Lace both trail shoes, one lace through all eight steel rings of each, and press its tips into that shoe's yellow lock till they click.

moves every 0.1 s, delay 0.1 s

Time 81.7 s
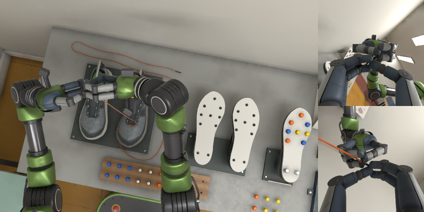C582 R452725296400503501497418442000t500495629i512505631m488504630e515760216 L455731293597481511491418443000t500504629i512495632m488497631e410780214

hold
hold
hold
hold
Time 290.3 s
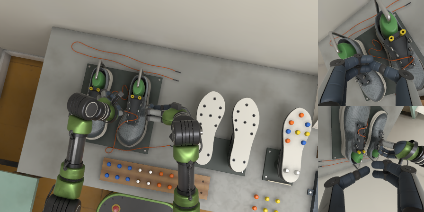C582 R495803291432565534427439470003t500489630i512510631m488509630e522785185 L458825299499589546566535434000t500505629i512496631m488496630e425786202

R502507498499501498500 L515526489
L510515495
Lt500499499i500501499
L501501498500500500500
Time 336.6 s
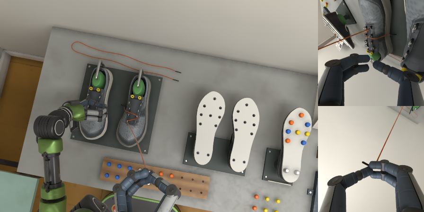C582 R498656244515549586409541493000t500495628i512505631m488504630e459719210 L451817294583552519447562558006t500512629i512489631m488489631e415791187

R501499498
hold
hold
R502499498
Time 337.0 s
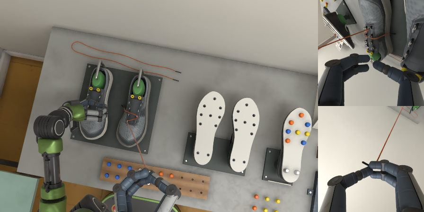C582 R498656244515549586409541493000t500495628i512505631m488504630e459719210 L451817294583552519447562558006t500512629i512489631m488489631e415791187

R502499497
hold
hold
hold
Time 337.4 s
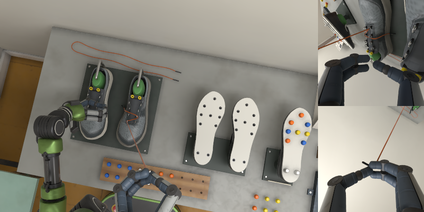C582 R499656244515549586409541493000t500495628i512505631m488504630e459718210 L451817294583552519447562558006t500512629i512489631m488489631e415791187

hold
hold
hold
R502498498
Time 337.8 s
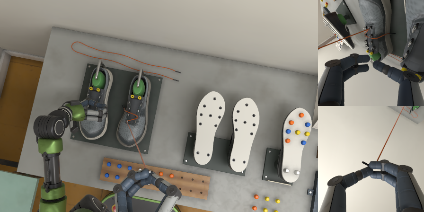C582 R499656244515549586409541493000t500495628i512505631m488504630e458718210 L451817294583552519447562558006t500512629i512489631m488489631e415791187

R504494498499501499500
R506489498499502499500
R507485498498503499500
R507486498
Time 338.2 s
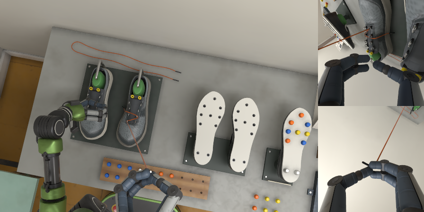C582 R500653244517550585409542494000t500495628i512505631m488504630e459715211 L451817294583552519447562558006t500512629i512489631m488489631e415791187

R505490498
hold
R502498497
hold
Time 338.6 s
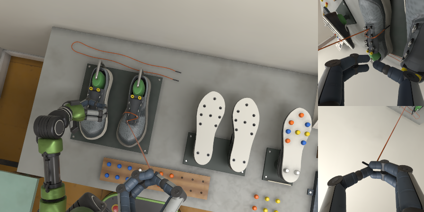C582 R501651244518550584409542494000t500495628i512505631m488504630e459712212 L451817294583552519447562558006t500512629i512489631m488489631e415791187

hold
hold
hold
hold
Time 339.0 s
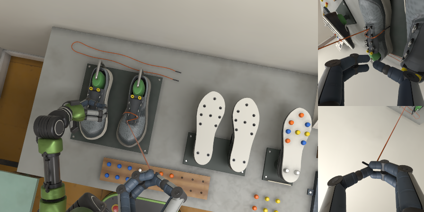C582 R501650244518550584409542494000t500495628i512505631m488504630e459712212 L451817294583552519447562558006t500512629i512489631m488489631e415791187

hold
hold
hold
hold
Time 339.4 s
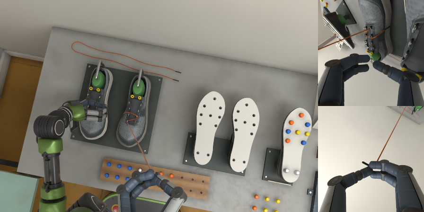C582 R501650244518550584409542495000t500495628i512505631m488504630e459712212 L451817294583552519447562558006t500512629i512489631m488489631e415791187

hold
R502495497
R503490497
R503486496
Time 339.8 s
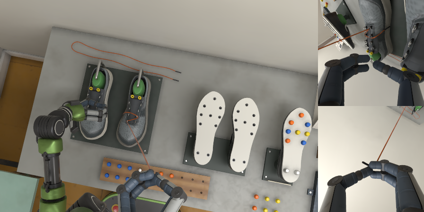C582 R501650244518550584409542494000t500495628i512505631m488504630e459711212 L451817294583552519447562558006t500512629i512489631m488489631e415791187

R503485495
R503485495
R504485495
R504485495
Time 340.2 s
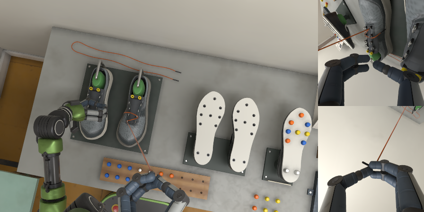C582 R502645243518551584409542494000t500495628i512505631m488504630e458705212 L451817294583552519447562558006t500512629i512489631m488489631e415791187

R504486495
hold
R502495497
hold
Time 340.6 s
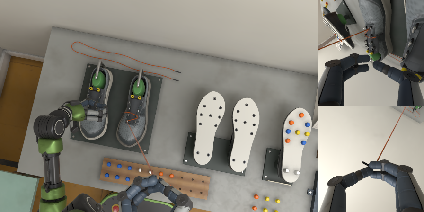C582 R502641242518551584409542494000t500495628i512505631m488504630e458702212 L451817294583552519447562558006t500512629i512489631m488489631e415791187

hold
hold
hold
hold
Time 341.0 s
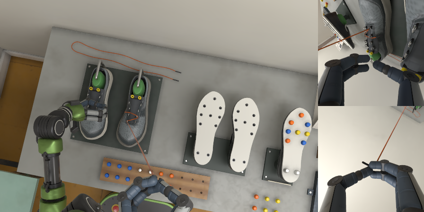C582 R502641242518550584409542494000t500495628i512505631m488504630e458701212 L451817294583552519447562558006t500512629i512489631m488489631e415791187

hold
hold
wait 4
L510503497504504503500t500499500
L519508496507508505500
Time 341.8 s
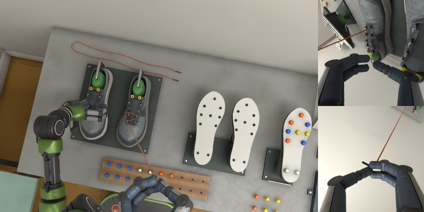C582 R502641242518550584409542494000t500495628i512505631m488504630e458701212 L451817294583552519447562558006t500512629i512489631m488489631e415791187

L527514495509512508500
L529518496510513510500
L527522497509514511500
L523525498508513511500
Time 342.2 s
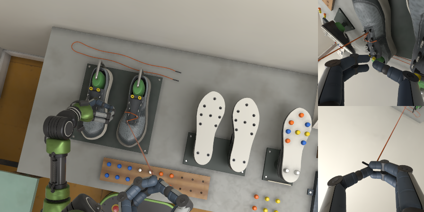C582 R503641242518550584409542495000t500495628i512505631m488504630e458701212 L459823293580559514451551571005t500512629i512489631m488489631e417791187

L517525499507511510500
L512522500505508508500
L507514499
L503506499502502502500
